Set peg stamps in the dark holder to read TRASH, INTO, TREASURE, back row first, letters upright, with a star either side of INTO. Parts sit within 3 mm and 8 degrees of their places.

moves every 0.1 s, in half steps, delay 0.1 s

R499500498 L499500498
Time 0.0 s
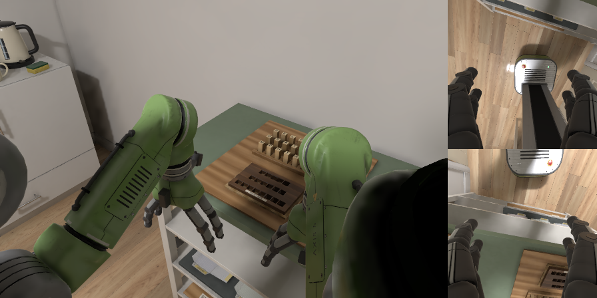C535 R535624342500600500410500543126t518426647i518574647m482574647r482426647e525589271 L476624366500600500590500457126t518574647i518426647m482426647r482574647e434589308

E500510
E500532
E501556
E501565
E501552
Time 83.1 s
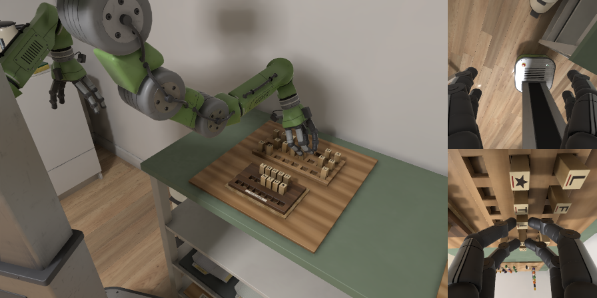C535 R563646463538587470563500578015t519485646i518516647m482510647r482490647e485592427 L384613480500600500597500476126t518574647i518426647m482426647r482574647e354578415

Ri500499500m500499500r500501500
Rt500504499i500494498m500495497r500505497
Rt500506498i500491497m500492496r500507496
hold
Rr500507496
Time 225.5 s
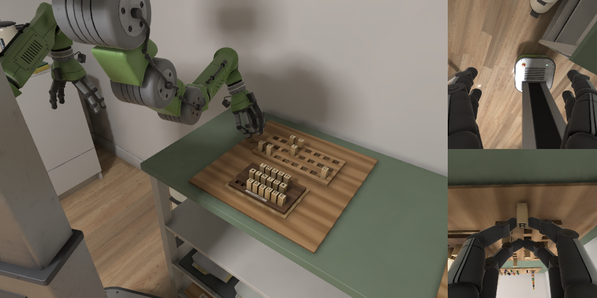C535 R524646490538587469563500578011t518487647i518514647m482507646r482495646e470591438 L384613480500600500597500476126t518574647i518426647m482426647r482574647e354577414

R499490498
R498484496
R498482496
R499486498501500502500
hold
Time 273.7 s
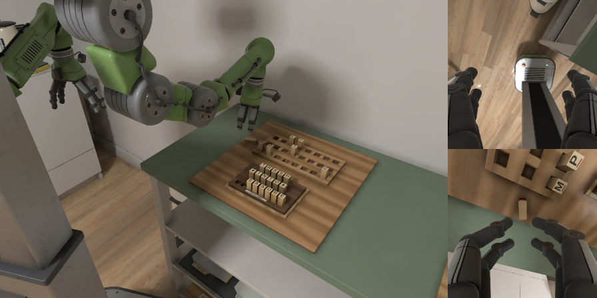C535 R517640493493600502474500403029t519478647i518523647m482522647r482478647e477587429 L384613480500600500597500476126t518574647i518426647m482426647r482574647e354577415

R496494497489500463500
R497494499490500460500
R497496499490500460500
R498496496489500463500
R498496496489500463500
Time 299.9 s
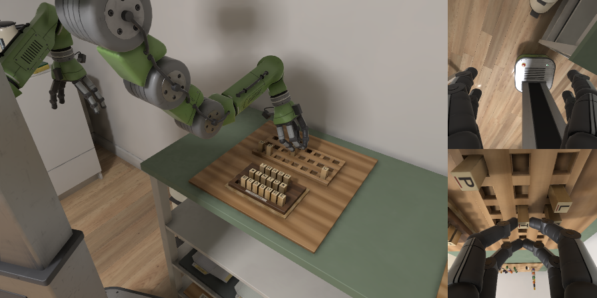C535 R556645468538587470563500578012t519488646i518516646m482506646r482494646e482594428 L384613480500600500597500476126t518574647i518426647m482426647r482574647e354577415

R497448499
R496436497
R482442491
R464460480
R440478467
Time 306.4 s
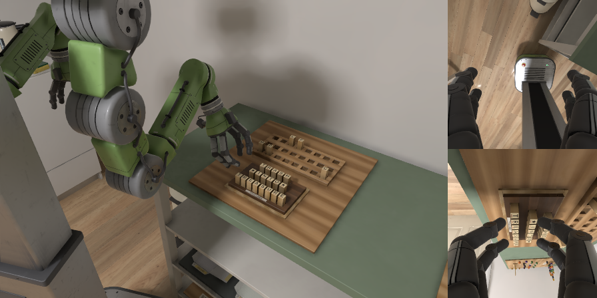C535 R506634442543587476556496582051t519466647i518533647m482533647r482467646e450607391 L383613480500600500597500476126t518574647i518426647m482426647r482574647e354578415

R456484598497480504500r500495500
R454490595497478504500
R459494586499480503500
R468496568499486503500
R480496543501490502500
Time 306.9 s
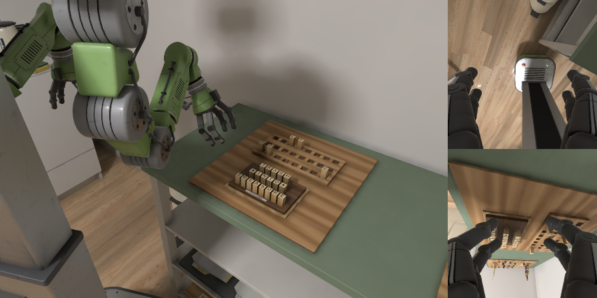C535 R494630468545587481540500592069t519457647i518543647m482542647r482458646e453600410 L383613481500600500597500476126t518574647i518426647m482426647r482574647e354578415

R491498518
Re499484498
Re499482498
Re499484498
hold
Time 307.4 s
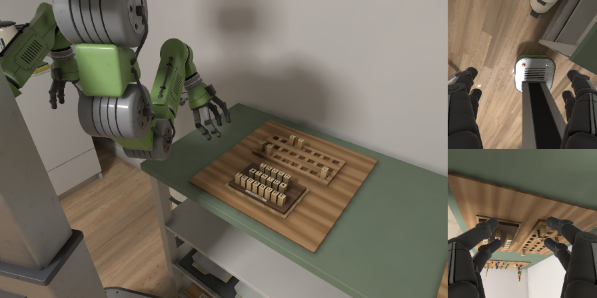C535 R493630472545587482537500593069t519457647i518543647m482543646r482458646e453599411 L383613480500600500597500476126t518574647i518426647m482426647r482574647e354577415

Re500488500
hold
hold
R499498498500500500500
hold
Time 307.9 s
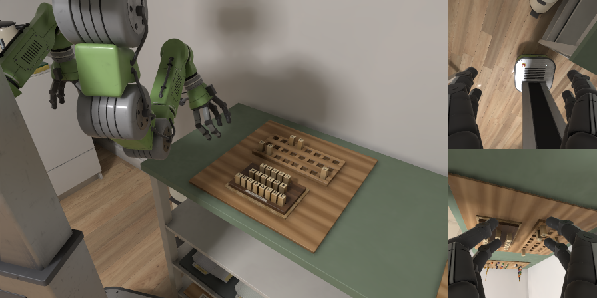C535 R493630472545587482537500593069t519457647i518543647m482543646r482458646e453599411 L383613481500600500597500476126t518574647i518426647m482426647r482574647e354577415

R499498498
hold
hold
hold
hold
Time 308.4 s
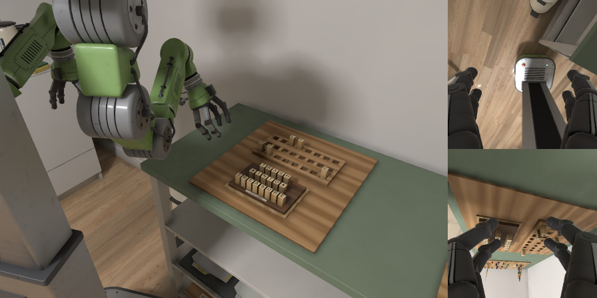C535 R493630472545587482537500593069t519457647i518543647m482543646r482458646e453599411 L383613481500600500597500476126t518574647i518426647m482426647r482574647e354578415

hold
hold
hold
hold
hold
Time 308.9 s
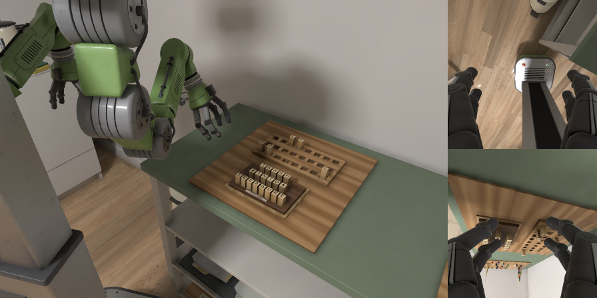C535 R493630472545587482537500593069t519457647i518543647m482543646r482458646e453599411 L383613481500600500597500476126t518574647i518426647m482426647r482574647e354578415

done
